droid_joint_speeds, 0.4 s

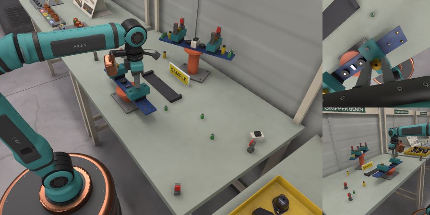R joints 1 -16 109 0 87 -168, 491 -9 167, -1 0 -100, -23 -97 0, 23. Base. Camera 221 -806 787, 32 67 -67, 90 -44 0

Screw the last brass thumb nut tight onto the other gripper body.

[-0.01, 0.00, 0.04, 0.00, -0.04, 0.01, 1.00, 0.000, 0.000, 0.000]
